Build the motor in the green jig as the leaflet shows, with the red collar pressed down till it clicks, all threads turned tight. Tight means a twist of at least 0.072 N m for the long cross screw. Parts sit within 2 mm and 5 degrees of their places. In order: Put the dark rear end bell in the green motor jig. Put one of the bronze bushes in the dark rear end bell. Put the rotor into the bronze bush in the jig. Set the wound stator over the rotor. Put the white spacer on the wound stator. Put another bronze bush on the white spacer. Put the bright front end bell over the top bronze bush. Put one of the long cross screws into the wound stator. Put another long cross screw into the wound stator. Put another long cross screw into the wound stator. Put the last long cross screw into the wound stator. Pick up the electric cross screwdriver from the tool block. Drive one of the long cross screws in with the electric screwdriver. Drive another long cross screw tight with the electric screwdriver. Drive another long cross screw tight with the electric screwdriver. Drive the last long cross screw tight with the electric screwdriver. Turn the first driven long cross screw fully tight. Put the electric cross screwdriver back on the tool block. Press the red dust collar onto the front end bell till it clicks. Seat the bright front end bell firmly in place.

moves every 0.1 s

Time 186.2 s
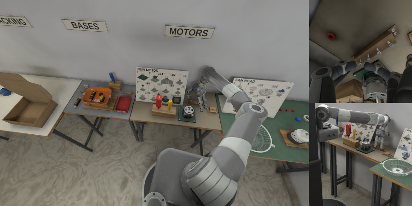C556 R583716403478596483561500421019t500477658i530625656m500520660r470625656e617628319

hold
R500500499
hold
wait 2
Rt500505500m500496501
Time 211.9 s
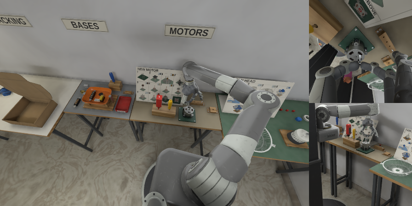C556 R568692381521594474579499561001t500485658i530598675m500510660r470594676e615608321

R479516504i500496501e489510511
R489512502e494507506
R496507500e499505501
R500503500e501503499
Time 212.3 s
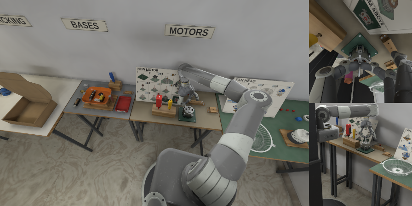C556 R564696382520594474579500561001t500485658i530595676m500510660r470594676e611611325

Re501503500
hold
hold
hold
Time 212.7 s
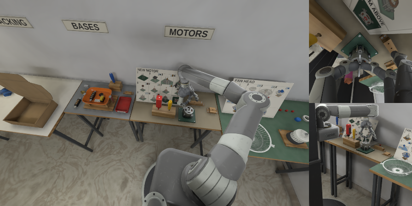C556 R564698382520594474579500561001t500485658i530595676m500510660r470594676e612614325

hold
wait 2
R499502500
R499504500
R499505500
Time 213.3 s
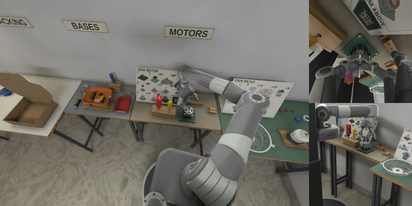C556 R564699382520595474579500561001t500485658i530595676m500510660r470594676e612614325

R500505501
R500504500
R500504500
R500504500
